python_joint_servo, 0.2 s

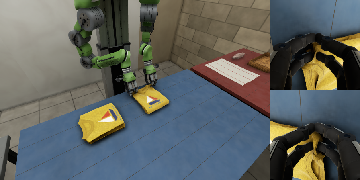R joints -36 -46 42 119 128 114 -7, 347 -78 34, 44 1 -90, -90 -3 -44, 0, tips 18 -5 147, 18 5 148, -18 8 145, -18 -8 145. L joints -35 -50 44 120 22 -113 -110, 341 96 34, 44 2 -90, 90 3 44, 0, tips 18 5 146, 18 -5 147, -18 -8 145, -18 8 145. Torso joints 662. Base. Camera 872 -390 612, -63 40 -67, 52 86 2
right.servo_j([-0.637, -0.797, 0.727, 2.085, 2.228, 1.998, -0.125])
right.gripper.move(0.000)
right.move_thumb(0.018, -0.005, 0.147)
right.move_index(0.018, 0.005, 0.148)
right.move_middle(-0.018, 0.008, 0.145)
right.move_ring(-0.018, -0.008, 0.145)
left.servo_j([-0.611, -0.872, 0.770, 2.087, 0.375, -1.967, -1.912])
left.gripper.move(0.000)
left.move_thumb(0.018, 0.005, 0.146)
left.move_index(0.018, -0.005, 0.147)
left.move_middle(-0.018, -0.008, 0.145)
left.move_ring(-0.018, 0.008, 0.145)
torso.move(0.662)
base.move(0.000, 0.000, 0.000)

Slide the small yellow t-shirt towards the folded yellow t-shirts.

right.servo_j([-0.637, -0.797, 0.726, 2.086, 2.228, 1.997, -0.124])
right.gripper.move(0.018)
right.move_thumb(0.018, -0.019, 0.147)
right.move_index(0.018, 0.020, 0.147)
right.move_middle(-0.018, 0.021, 0.146)
right.move_ring(-0.018, -0.020, 0.146)
left.servo_j([-0.613, -0.872, 0.771, 2.088, 0.375, -1.968, -1.910])
left.gripper.move(0.020)
left.move_thumb(0.018, 0.020, 0.146)
left.move_index(0.018, -0.021, 0.147)
left.move_middle(-0.018, -0.021, 0.146)
left.move_ring(-0.018, 0.021, 0.146)
